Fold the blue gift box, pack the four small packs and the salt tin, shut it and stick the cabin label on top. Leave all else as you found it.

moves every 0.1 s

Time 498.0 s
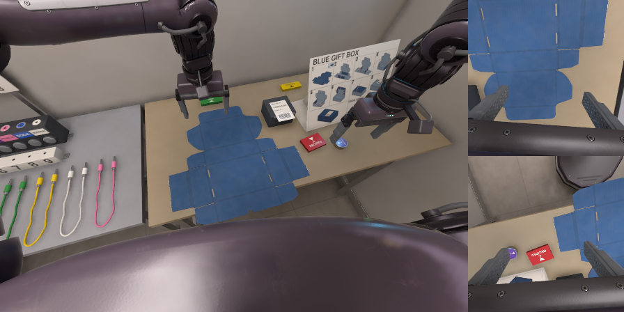C561 R582604318500600500401500487110e618513256 L478605341500600500401500487110e424522292

R499499498 L499499498
R499497498 L499497498
R499491498e499491503 L499492499e502493501
R499484499e499483503 L499484499e502485501
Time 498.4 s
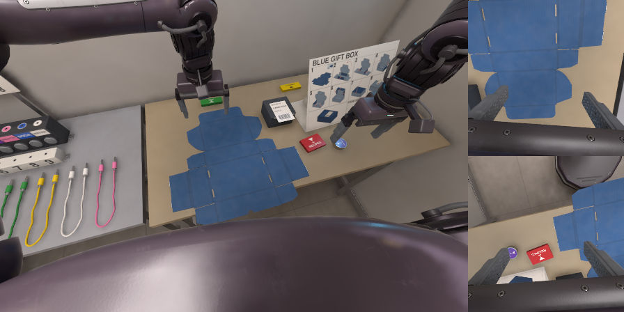C561 R582604318500600500401500487110e618514255 L478605341500600500401500487110e424523291

R499478499e498478503 L499478498e502480501
R500473498e498477501 L499474498e503478500
R500474498e498478501 L499475498e503479501
R499479498e499479503 L499479498e503482501
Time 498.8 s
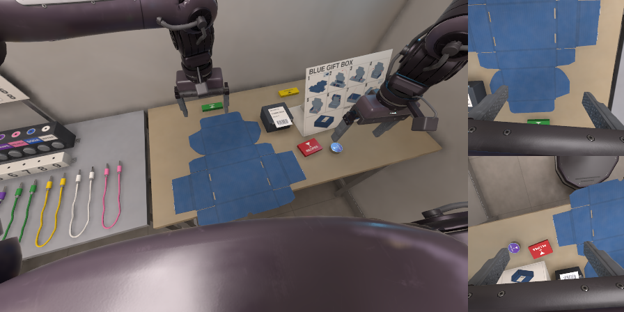C561 R582602318500600500401500487110e618514255 L478603341500600500401500487110e424522291

R499481498e499480504 L499482499e502482502
R499479499e499478503 L499479499e503480501
R499478499e498478503 L499479498e502480501
R499479498e499479503 L499479498e502481501
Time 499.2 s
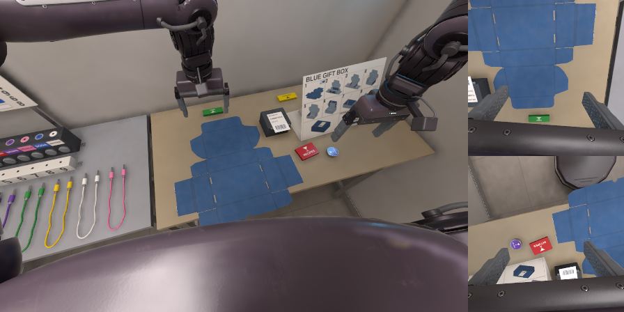C561 R582602318500600499401500487110e618514255 L478604341500600500401500487110e424522291

R499480498e499479503 L499480498e502481501
R499483498e499480504 L499484498e502483502
R499490498e499486505 L499491499e502489502
L499497499
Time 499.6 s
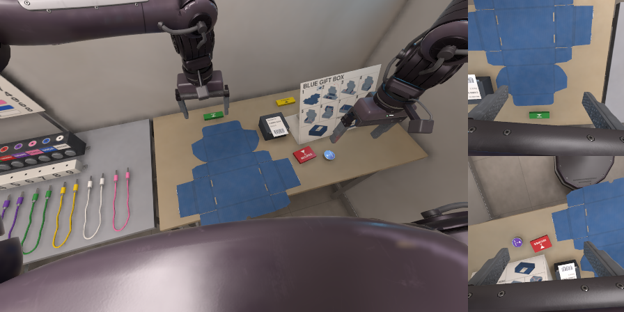C561 R582604318500600500401500487110e618513256 L478605341500600500401500487110e424522292

hold
hold
hold
hold
B499497502
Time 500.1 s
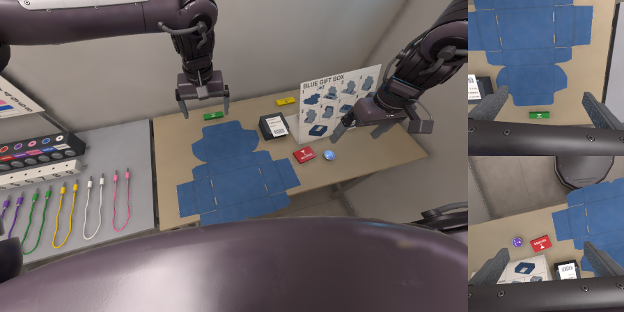C561 R582604318500600499401500487110e618513255 L478605341500600500401500487110e424522291

B497488508
B494476515
B492465522
B490458526
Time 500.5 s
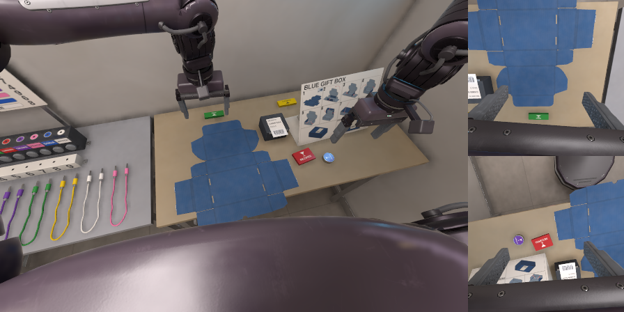C561 R583603318500600500401500487110e621513255 L479605340501600500401500487110e426522291

B489455527
B490457526
B492463523
R495498500 B494473517
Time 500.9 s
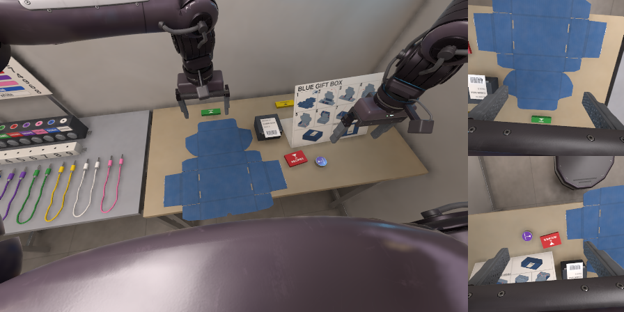C561 R582604318499600500401499487110e616513256 L478605341499600500401499487110e422522292

B497486510
hold
hold
hold
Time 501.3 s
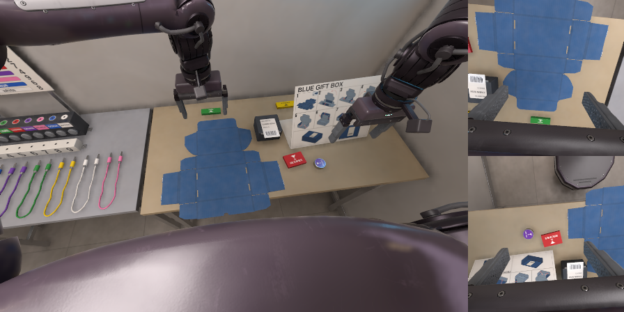C561 R581604318500600499401500487110e617512256 L477605341500600500401500487110e423522291

hold
hold
hold
hold
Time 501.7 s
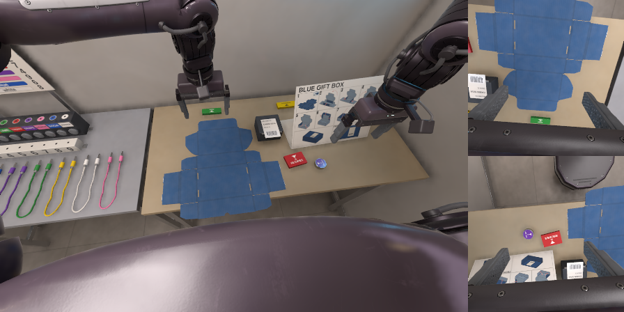C561 R582604318500600500401500487110e618513255 L478605341500600500401500487110e424522292

hold
hold
hold
R500499498
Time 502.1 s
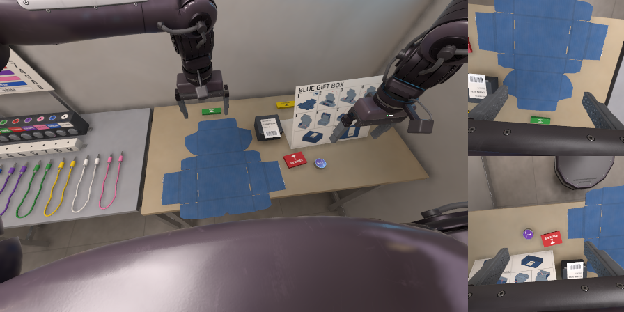C561 R582604318500600499401500487110e618513255 L478605341500600500401500487110e424522291

R503500499 L501499498
R505502500501500501500
R507505500502500502500
R508507501503499503500
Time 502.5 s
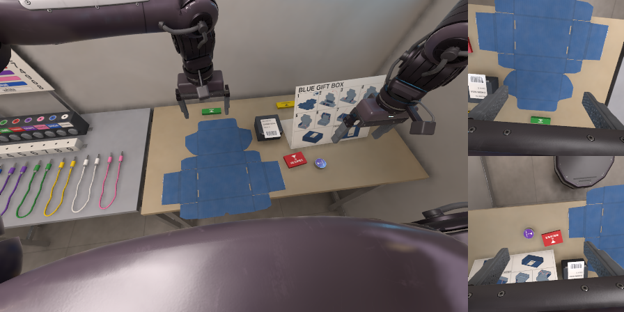C561 R584605318498600501401498487110e619515254 L478605341500600500401500487110e424522292

R509509501504498503500e510518493
R509513501504498503500e512524494
R508517501503497503500e512527496
R505521502503495504500e511531498
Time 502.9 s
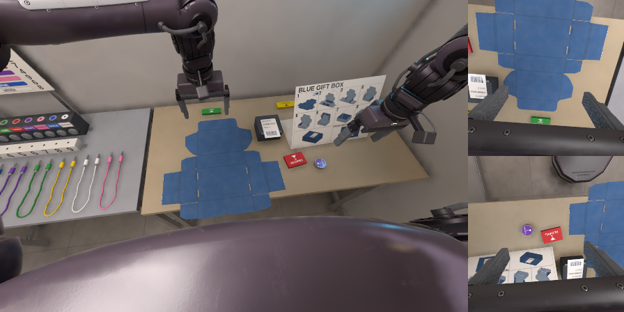C561 R588611320493600506402494483110e625525250 L478605341500600500401500487110e424522292

R501525503504493504500e510536499
R494529503504491504500e509538501
R487531504503489503500e507543508
R480533505503486503500e504546514
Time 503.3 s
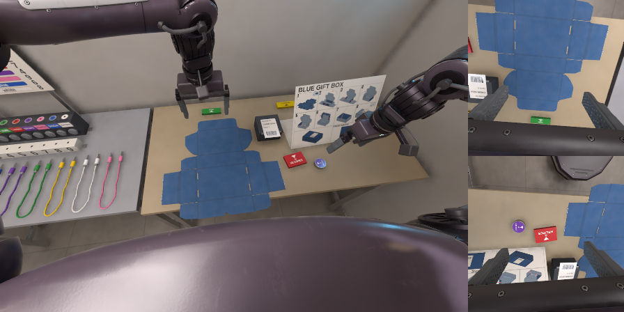C561 R586624322485598509405489469110e628540251 L478605341500600500401500487110e424522292

R473533506504483502500e499545518
R467531509504480500500e496543524
R462529509504477499500e491538529
R456526512505474497500e486534536
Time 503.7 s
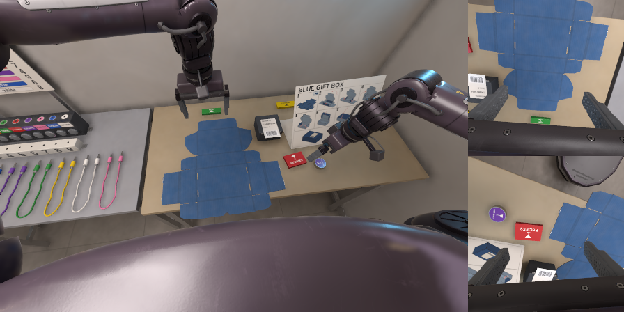C561 R575637326481598509416489447110e626558260 L478605341500600500401500487110e424522292

R456522510505474495500e483528537
R459517511506473494500e481521536
R462513511507473492500e479513537
R467509511507473491500e477506537
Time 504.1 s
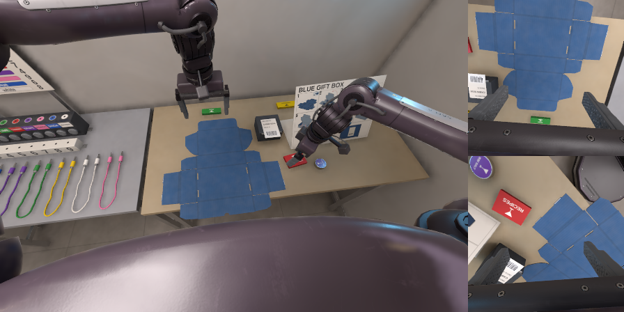C561 R555647331486598510449502414110e619567275 L478605340500600500401500487110e424522291

R471506512507474490500e476503535
R476503512507476489500e477499532
R481500512507478489500e477495529
R485498512507481489500e479493525
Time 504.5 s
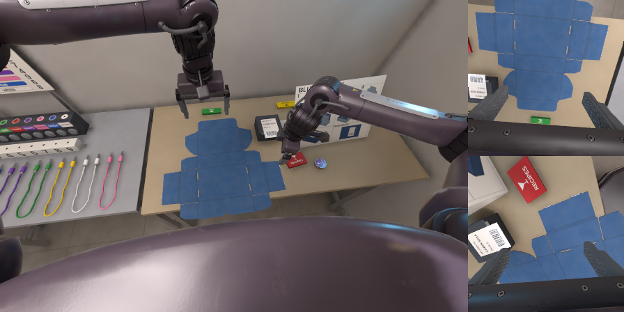C561 R545649337497598517486517402110e609566289 L478605340500600500401500487110e424522291

R489497510506484490500e481492521
R492497508505487491500e485492517
R495497507504490493500e487494513
R496497504503493496500e490497508
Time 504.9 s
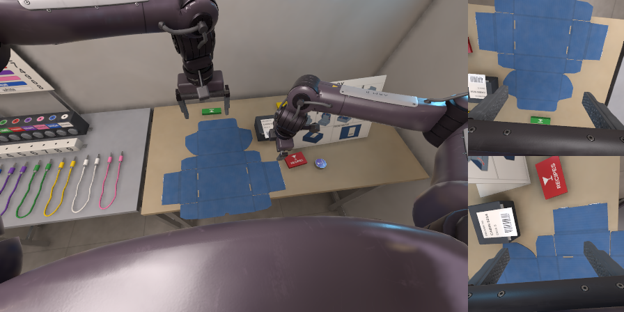C561 R541648342505597525510525404110e603562296 L479605340500600500401500487110e424522291

R498498501501497498500
hold
R499499499
hold
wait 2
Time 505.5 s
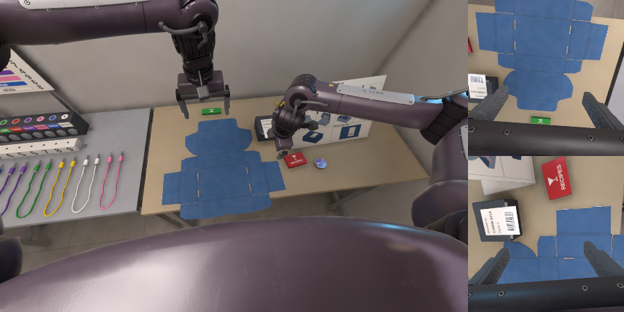C561 R541648343506596526513525404110e602562297 L479605340500600500401500487110e424522291

hold
R499498497
hold
hold
hold
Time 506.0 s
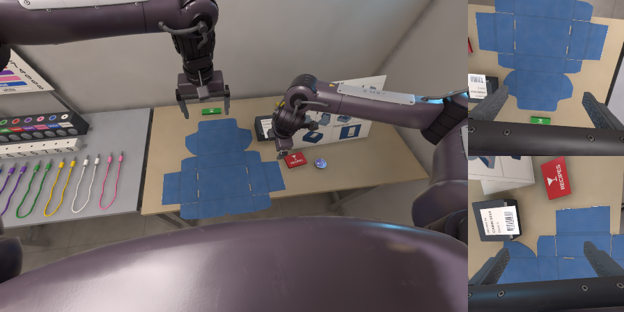C561 R541648342506596526513525404110e602562297 L479605340500600500401500487110e424522291

R497509502499503500460 L489515498500507501460e500498499
R496520506498506500460 L478532498500515502460e495503500
R496528509497508500460 L470544499500520502460e489513502
R495532511496510501500 L466549499500523502500e486522504
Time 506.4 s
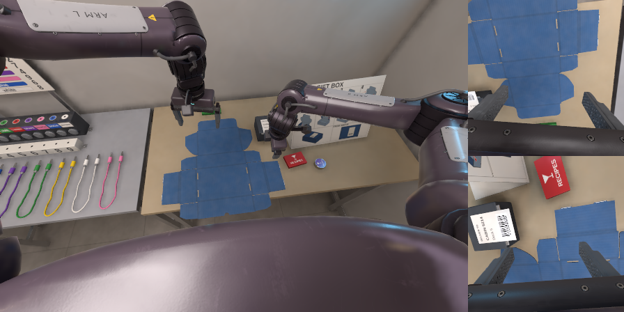C561 R540656345508597523505522403096e597566300 L471618341497600500400497506110e421524291

R494535512495511501460 L466551498500524502500e487525504
R495536512495511501460 L466551498500524502460e490522503
R496536511495512501460 L467550498500524502460e492523503
R496535511495512501460 L467550498500524503460e490532503
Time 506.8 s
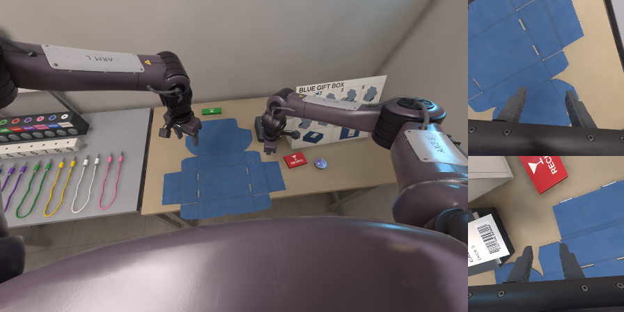C561 R538674351510599511485513402031e587573303 L455643340494600501411494546050e416533292

R497533508495509501461 L467551498500524503460e490534502
R497530505495504500500 L466551498500524502460e490534500
R498524502496501499500 L467550499500524502472e490539498
R499517499497500500500 L468550498500524503500e492541496
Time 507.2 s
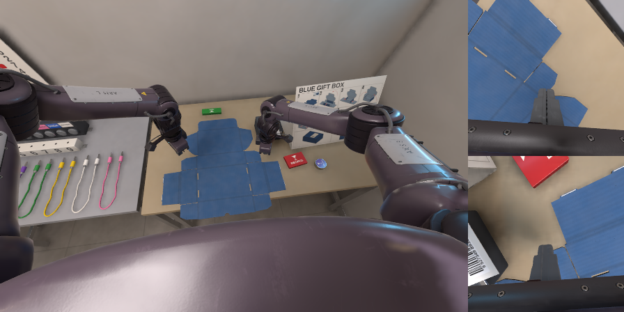C561 R537687354511599503479505402000e576580305 L440666340491600503434492575000e411549291

R500509498498500500500 L471548498499523502500e497539497
L477544499498520502500e503537497
L486539498497512501500e511532499
L494531498496504500500
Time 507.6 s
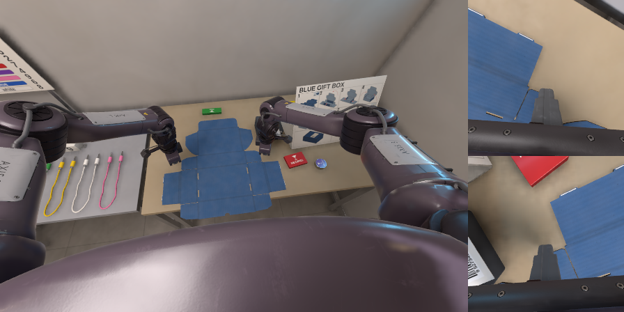C561 R537688354511599502479504402000e574581305 L432685339489599501454495589000e411564290

L498517498
L500504498499500500500
hold
hold
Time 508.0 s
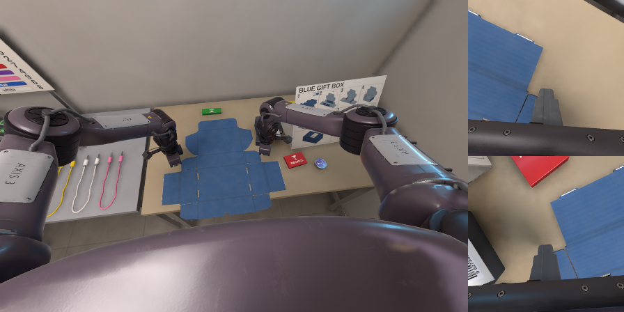C561 R537688354511599502479504402000e573581305 L431688339490599498454497589000e414568291

hold
hold
R501499499
R502499499 L500499498
hold
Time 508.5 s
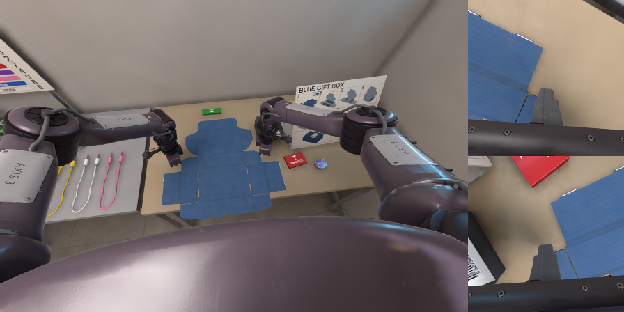C561 R537688354511599502479504402000e574581305 L431688339490599499454496589000e414568291

hold
hold
R500509497 L500509498
R499519496 L501518498
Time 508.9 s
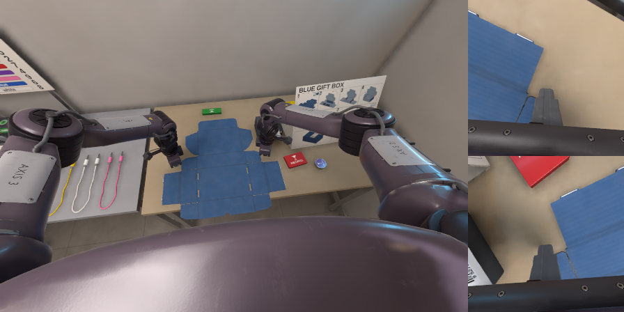C561 R537691354511599502479504402000e573582305 L431691339490599498454497589000e414569291

R499518497499500500500 L501517499e510519497
R500510499 L500510500
R500504499 L499504498
hold
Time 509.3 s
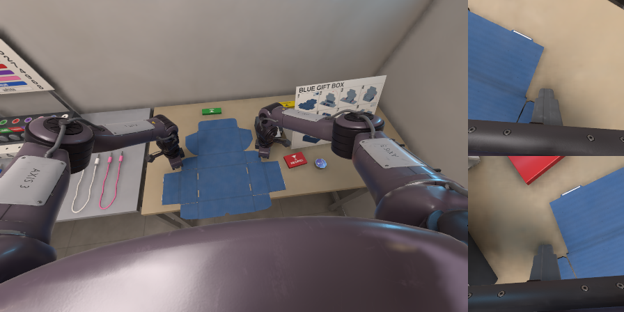C561 R537695354511599501479504402000e569584305 L431695340490599499454496589000e416574290

hold
R496500497 L503500499
R493500497 L507499499
R488500496 L512499500
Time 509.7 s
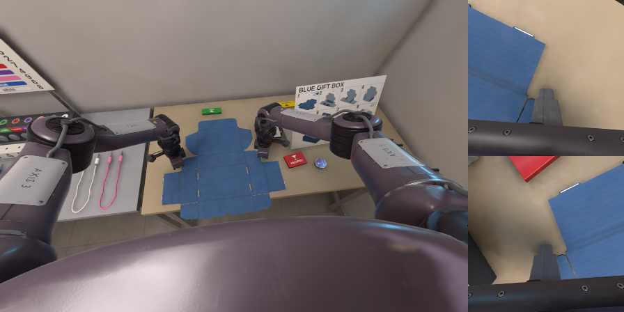C561 R536695354511599501479504402000e568585305 L433695339489599498454496589000e417574290

R487499496 L512498500
R488496496 L509495500
R488491496 L508491500
R487484497 L511484500
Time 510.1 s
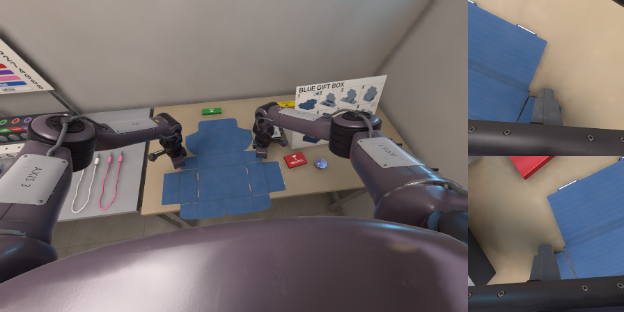C561 R535693353513599501479504402000e568584305 L433692339487599498454496589000e418573291

R486479497 L514479500501500497500
R483477496 L517478500
R484482496500499503500 L516482500500501497500
R499499499499493503500 L500500499499507497500
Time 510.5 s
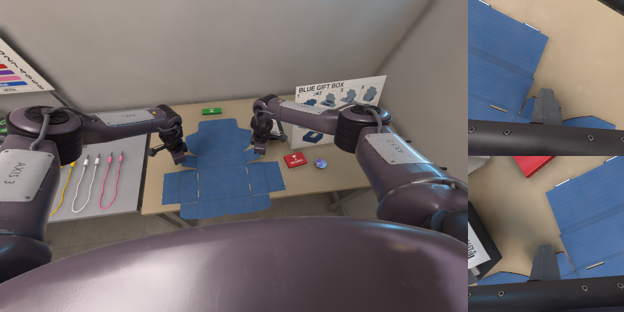C561 R532685353512599502481504402000e570581307 L436684340488599499455496589000e415568292

R516517502498488503500 L483518497499513497500
R516524502498485501500 L483524498499515498500
R506521501499485500500 L494520500499515499500
R495512499499485500500 L505512500499515500500
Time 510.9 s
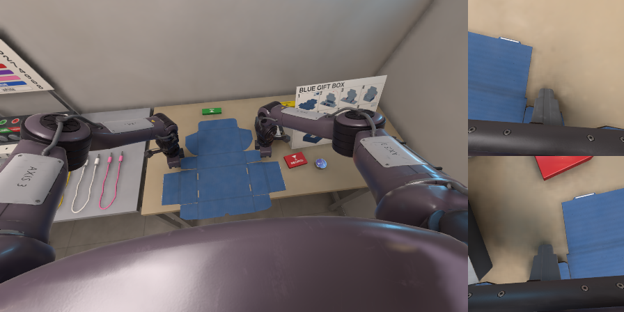C561 R536694354511599501500501400000e569583305 L432693340490600499473499596000e416572290

R491503498499486500500 L509503500499514500500e513508503
R490497497499491500500 L509497500499509500500
R490494497 L509494499
R488486497 L512486500
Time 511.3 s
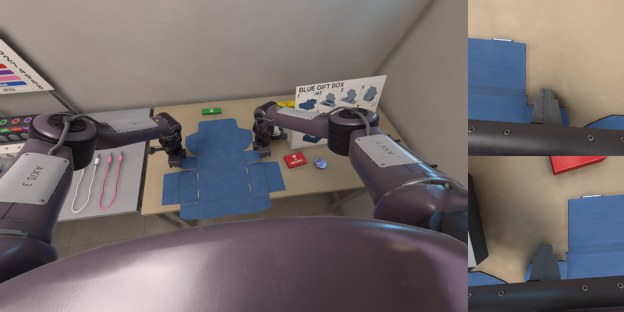C561 R534693354512599501513500401000e566583306 L434692340488599498487500599000e418573291

R485479497500500502500e500489505 L514480500
R481477496 L519478501
R476479495500500502500 L523481502
R465484494499500506500 L535485503501500494500
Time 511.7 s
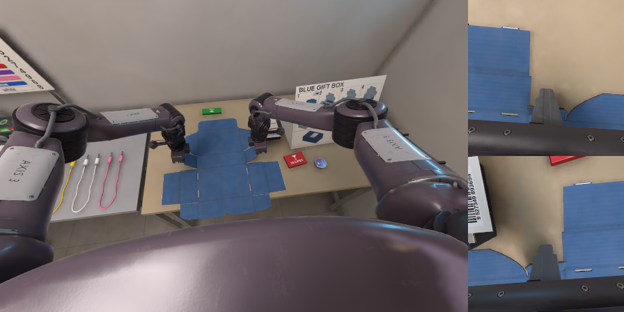C561 R528684354511599502513500401000e568578308 L439684342489599499487500599000e417567293

R455491493499500510500 L545491504502500489500
R457499493498500512500 L543499504502499488500
R463507493498500511500 L538506503501499489500
R471515494499500509500 L532515501500500491500
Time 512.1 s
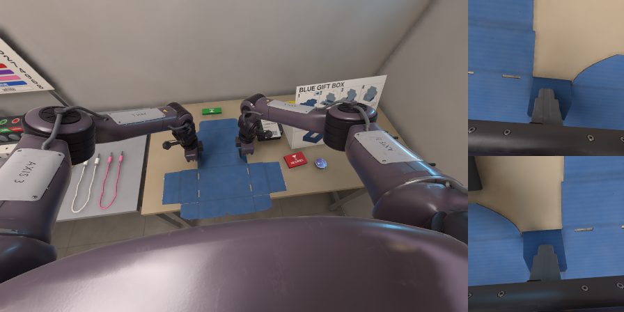C561 R509685350494600499514500401000e564580308 L459684344507600501486500599000e420570293

R478518497500500506500 L522518503501500494500
R487517498 L514518501
R492513498 L508514500501500499500
R497508497 L503508499
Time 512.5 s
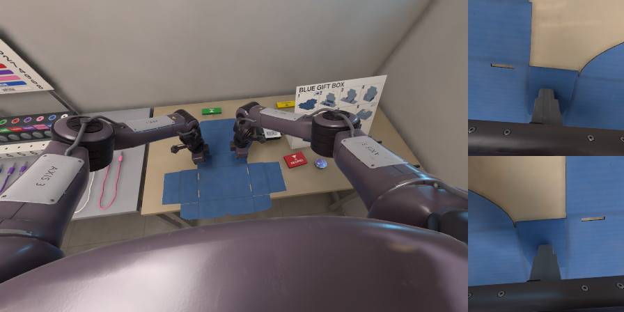C561 R503692350490600498514500401000e557585306 L465692344511599501487500599000e426576292

R499502498500500501500
R503494499 L497494498
R507486499 L494486497e494489502
R516478501501500498500 L484478497500500502500
